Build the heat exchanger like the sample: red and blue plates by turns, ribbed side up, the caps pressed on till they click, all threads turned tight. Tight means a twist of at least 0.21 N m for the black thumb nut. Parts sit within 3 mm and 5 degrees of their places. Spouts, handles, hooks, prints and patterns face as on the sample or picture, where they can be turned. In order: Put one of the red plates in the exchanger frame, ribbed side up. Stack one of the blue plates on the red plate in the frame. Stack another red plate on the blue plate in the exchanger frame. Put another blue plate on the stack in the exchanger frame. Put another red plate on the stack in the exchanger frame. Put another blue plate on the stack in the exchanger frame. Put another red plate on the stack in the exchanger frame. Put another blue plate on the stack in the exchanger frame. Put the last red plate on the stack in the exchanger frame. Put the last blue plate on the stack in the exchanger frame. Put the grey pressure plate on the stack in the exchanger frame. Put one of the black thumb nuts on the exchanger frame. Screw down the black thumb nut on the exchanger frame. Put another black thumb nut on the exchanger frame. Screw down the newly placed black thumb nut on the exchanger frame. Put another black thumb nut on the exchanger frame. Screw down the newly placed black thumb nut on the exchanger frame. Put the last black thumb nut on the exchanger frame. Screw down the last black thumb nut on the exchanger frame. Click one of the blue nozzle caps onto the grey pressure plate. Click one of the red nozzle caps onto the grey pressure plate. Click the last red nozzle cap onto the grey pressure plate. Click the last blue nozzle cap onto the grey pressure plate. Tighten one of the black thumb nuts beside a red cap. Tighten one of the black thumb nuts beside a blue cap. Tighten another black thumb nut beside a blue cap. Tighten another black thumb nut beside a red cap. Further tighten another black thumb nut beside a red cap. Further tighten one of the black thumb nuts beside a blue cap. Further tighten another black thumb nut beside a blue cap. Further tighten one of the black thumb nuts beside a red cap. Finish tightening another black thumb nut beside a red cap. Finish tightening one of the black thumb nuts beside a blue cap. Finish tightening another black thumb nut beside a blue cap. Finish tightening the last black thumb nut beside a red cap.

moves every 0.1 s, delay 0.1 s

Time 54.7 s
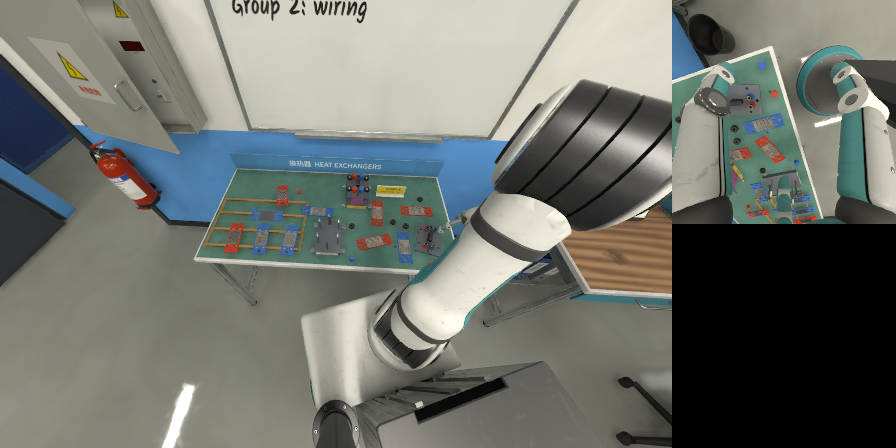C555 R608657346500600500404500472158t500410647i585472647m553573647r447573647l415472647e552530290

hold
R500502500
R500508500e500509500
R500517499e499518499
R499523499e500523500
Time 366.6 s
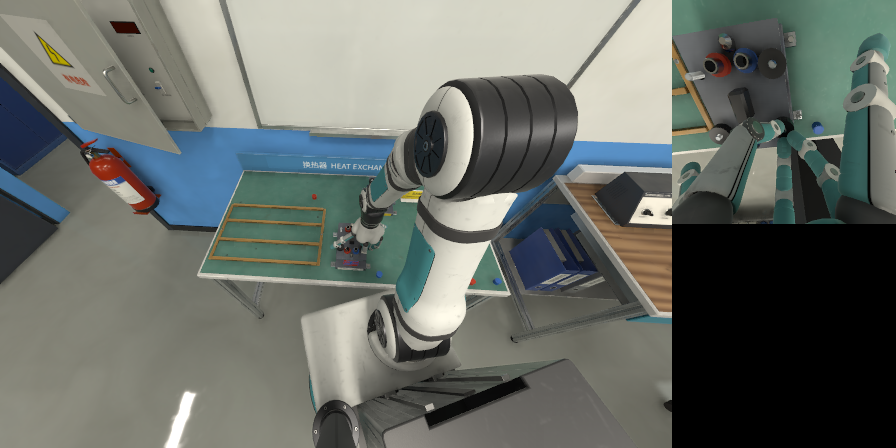C555 R527677352500600500547500412009t500487648i608465633m507509647r493510647l387464629e534530296

R501500500500449500500t500502499
R500500500500448500500
R501500500500448500500
R501499499500449500500
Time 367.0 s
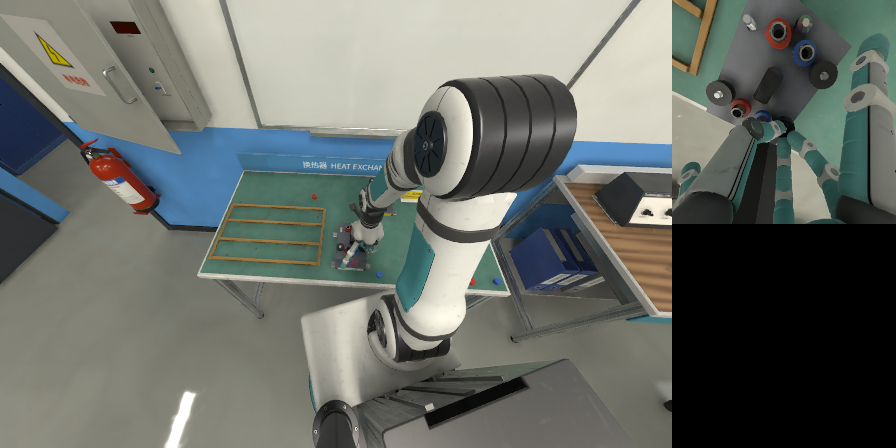C555 R526677352500600500594500467008t500488647i608465633m507509647r493510647l387464629e534530296

R501499499500449500500
R501500499500448500500
R501500500500448500500
R501500500500448500500
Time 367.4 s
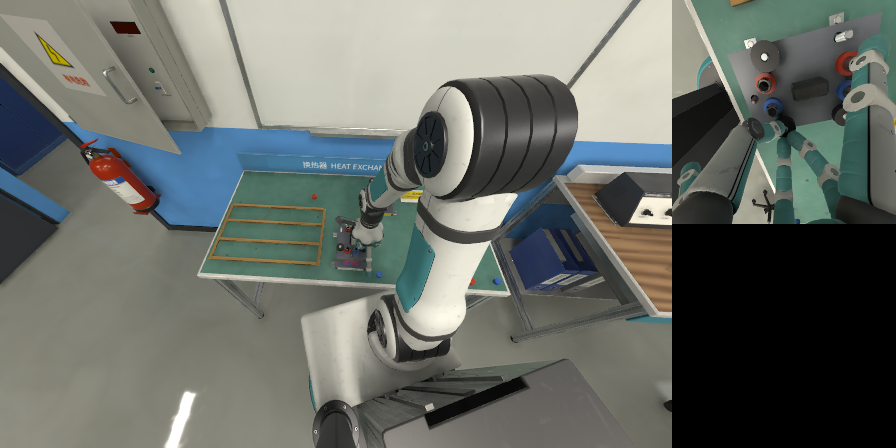C555 R527677352500600500591500542008t500488647i608465633m507509647r493510647l387464629e534530296

R501500500500448500500
R501500499500449500500
R500499499500449500500
R500499500500448500500
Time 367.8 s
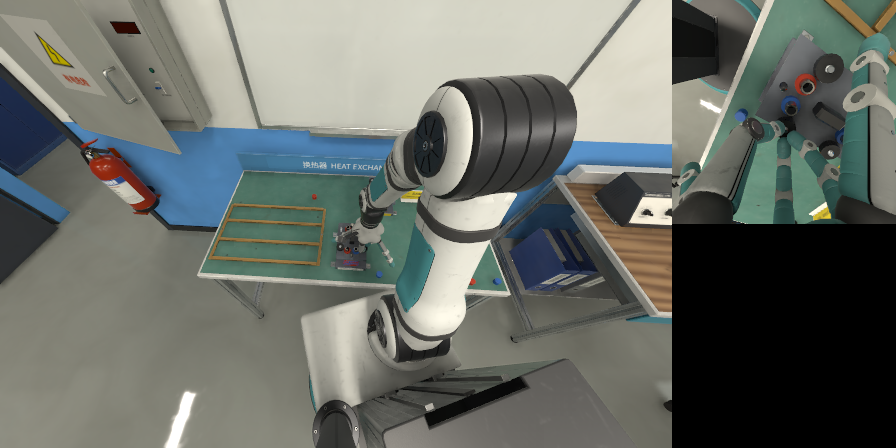C555 R527677352500600500535500594008t500488647i608465633m507509647r493510647l387464629e534530296

R501500500500448500500
R501500500500448500500
R501499499500448500500
R501499499500449500500
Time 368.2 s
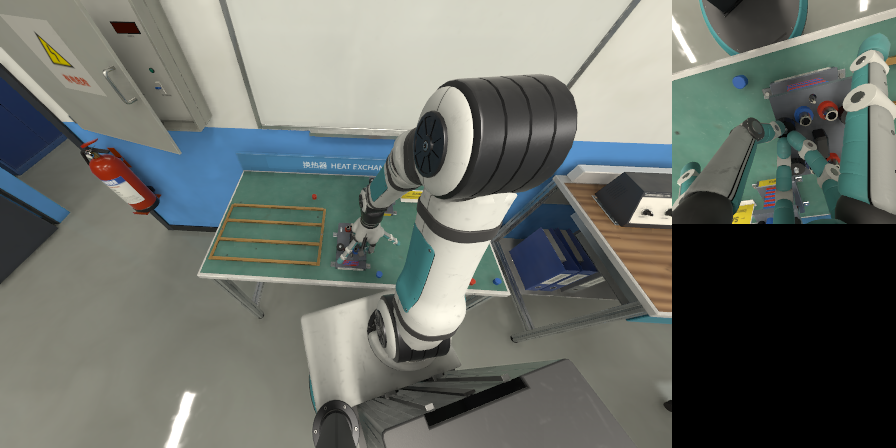C555 R527677352500600500459500591008t500488647i608465633m507509647r493510647l387464629e534530296

R501500499500449500500
R501500500500448500500
R501500500500448500500
R501499500500448500500
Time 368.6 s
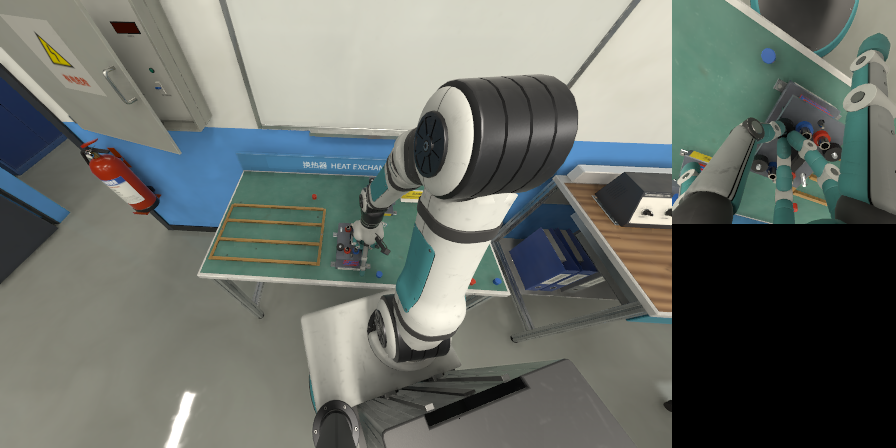C555 R527677352500600500407500537008t500488647i608465633m507509647r493510647l387464629e534530296

R500499499500448500500
R500500499500448500500
R501502499500458500500
R501506500500479500500
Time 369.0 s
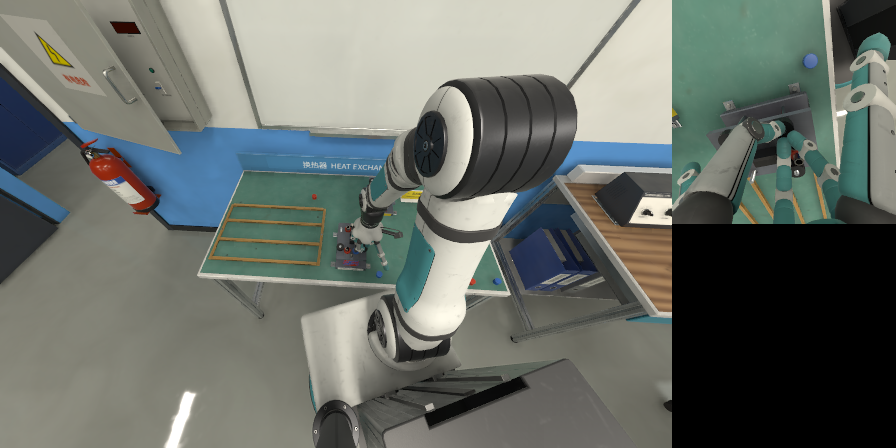C555 R526677352500600500408500460008t500488647i608465633m507509647r493510647l387464629e534530296

R501508500500504500500
R501507500500530500500
R501507499500546500500
R501507499500552500500r500499500
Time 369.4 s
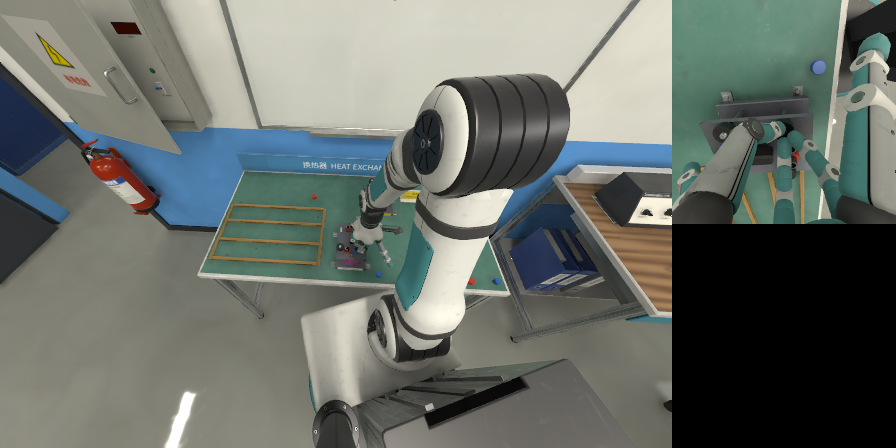C555 R526678353500600500408500461007t500489646i608465633m508509646r493510646l387464629e534531298

R501507499500553500500
R501507499500554500500
R502507500499554500500m498500500
R502507500499553500500
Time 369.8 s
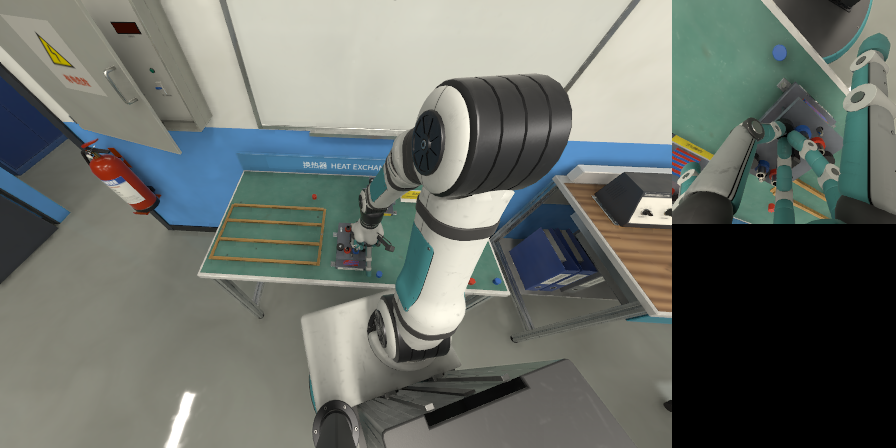C555 R526678353500600501407500536007t500489646i608465633m508509646r493510646l387464629e534531297

R502507499500553500500t500499501
R502507499500553500500r499498501
R502507499499553500500t500498501
R502507499499553500500m497501501
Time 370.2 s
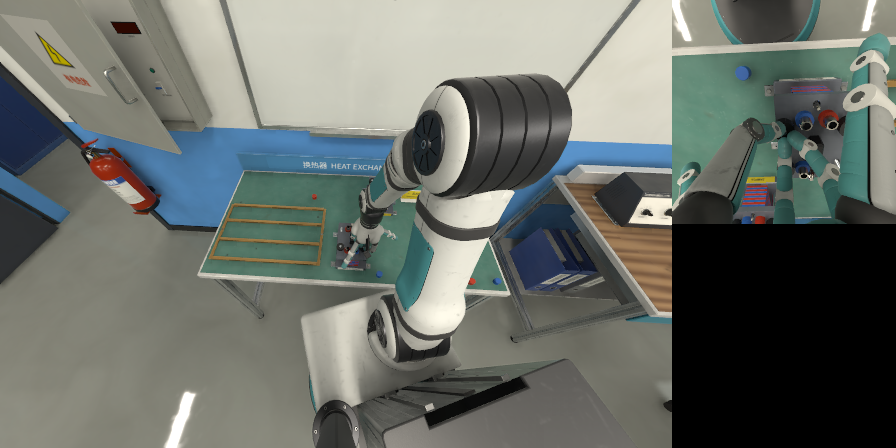C555 R526678353500600501458499591007t500489646i608465633m508509646r494510646l387464629e534531297

R502507498500553500500m498501500
R502507498500553500500m499501500r498499500
R502508498499553500500
R502507498499553501500r497499500
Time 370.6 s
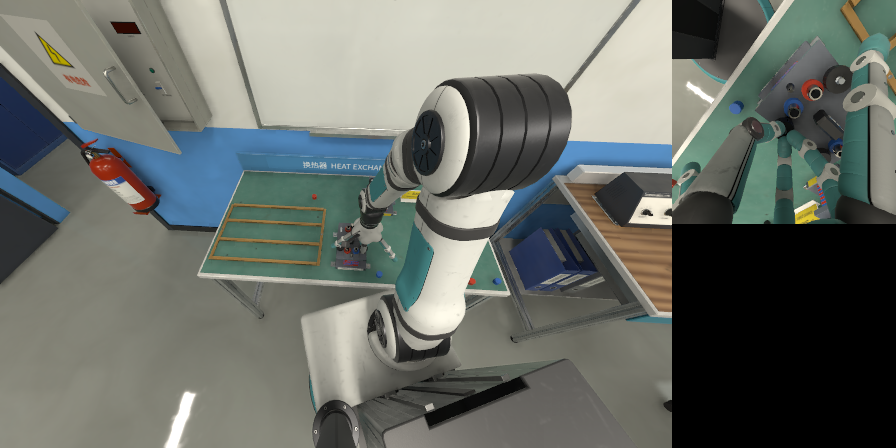C555 R526678353500600501534499594006t500488646i608465633m508508647r494509647l387464629e534531297

R502507498500554500500
R501507498500554500500
R501507498499553500500
R501507498499553500500m498501501r499500501
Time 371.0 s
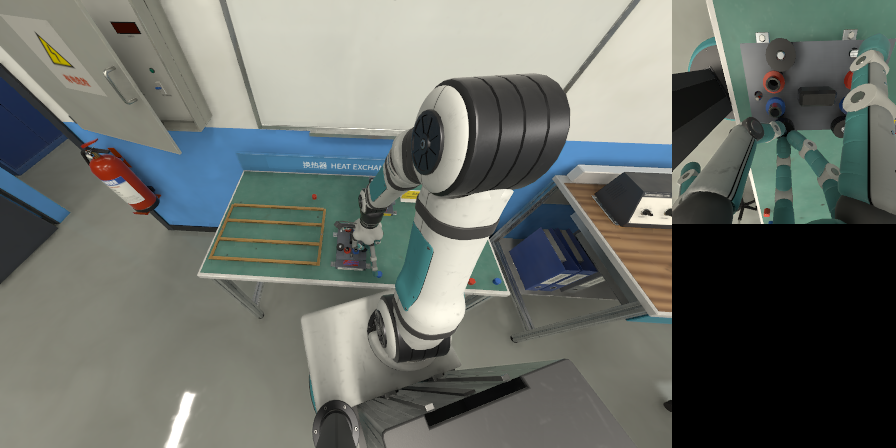C555 R526678353500600501590500543007t500489646i608465633m508509646r493509646l387464629e534531298

R501507498500553500500m498502501
R501508498500553500500
R501508498499553500500r499501501
R501508498499553500500
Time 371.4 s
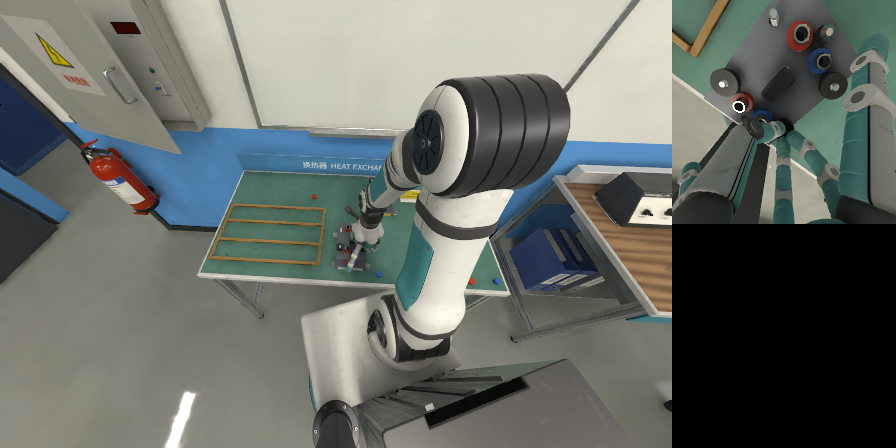C555 R526678353500600501595500468006t500488646i608465633m507508646r493508646l387464629e534531298

R501508498500553500500
R501509498500549500500m498503501
R501509499499530500500r499502501
R501509499499511500500
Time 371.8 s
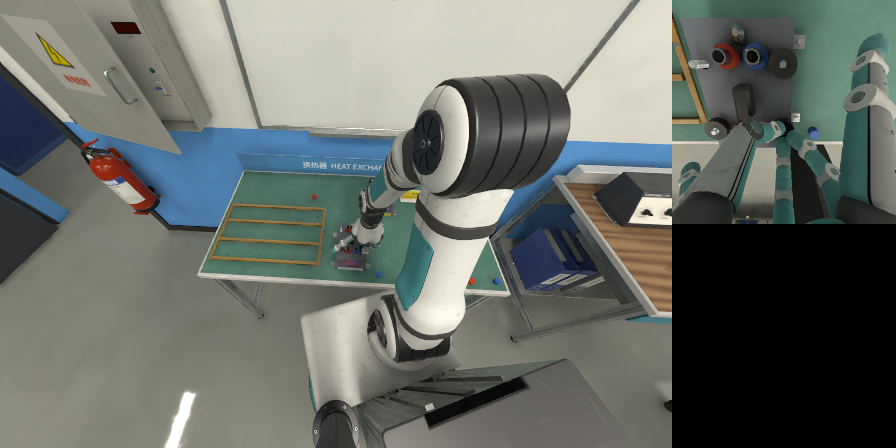C555 R527678353500600501547501412006t500488646i608465633m507508646r493508646l387464629e534531298

Rt500499502
Rm498503501
R500507498t500498502m498503501r500502501
R501502498m498503501r500502501
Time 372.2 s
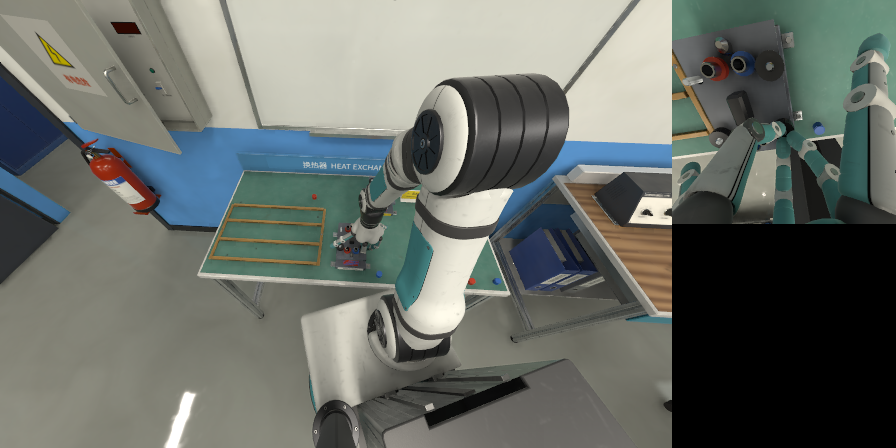C555 R527678353500600500539500408006t500490647i608465633m507509647r493509646l387464629e534531298

R501498497499496500500
R501497498500477500500t500497501m500501500r501500500
R500498499500458500500m501498499
R500500500500450500500t500501499
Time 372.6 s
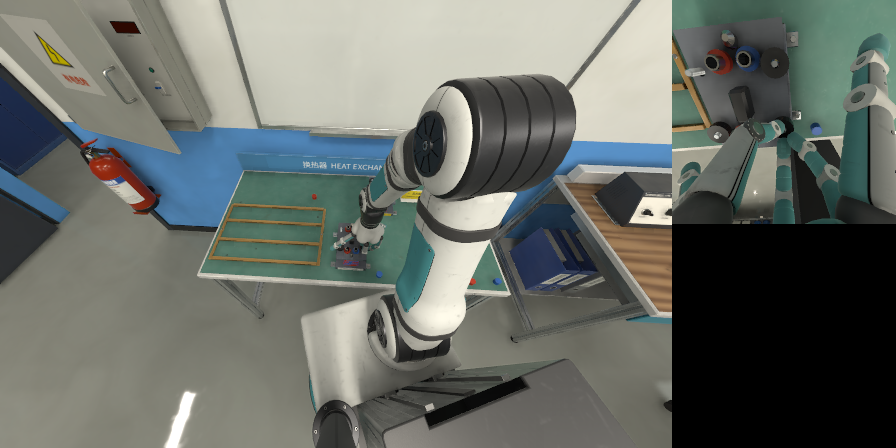C555 R527677352500600500552500415010t500487648i608465633m506512647r492511648l387464629e534530296

R501500500500449500500
R501500500500448501500
R501500499500448501500t500501499
R501500499500449500500
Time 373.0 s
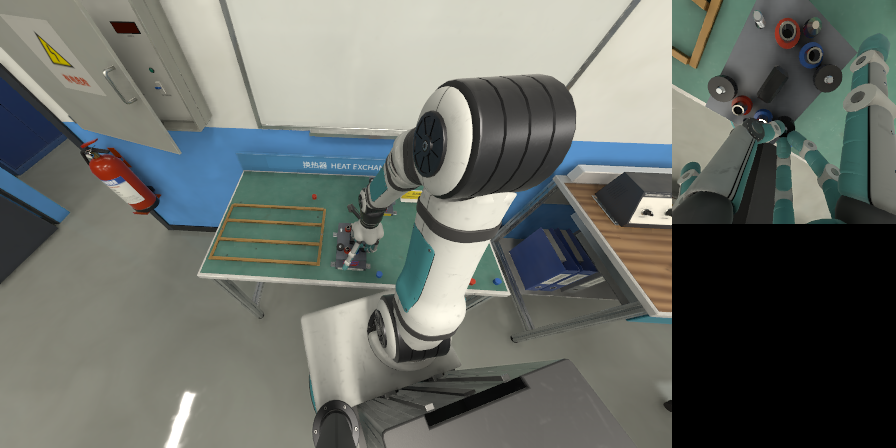C555 R526678352500600500597500474008t500488647i608465633m507510647r493510647l387464629e534530296

R501499500500449500500
R501499500500448500500
R501500500500448500500
R501500499500448500500
